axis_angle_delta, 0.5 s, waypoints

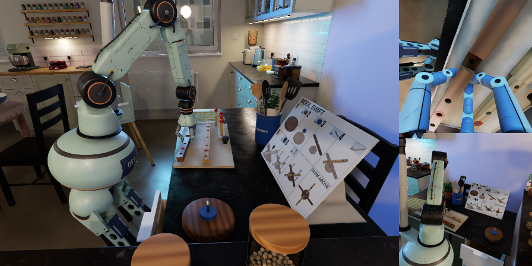R 264 251 27, 0 0 -100, 100 -1 0, 18, tips 0 -26 146, 6 11 141, -6 11 141. Base. Camera 462 -783 527, -12 91 -40, 99 12 -3

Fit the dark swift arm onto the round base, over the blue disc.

position: 0.8 -3.1 6.9; rotation: 0.79 0.48 -0.39 3.9; gripper: 0.4; thumb: 0.0 3.4 -2.0; index: -0.8 -2.6 -1.4; middle: 0.8 -2.7 -1.4
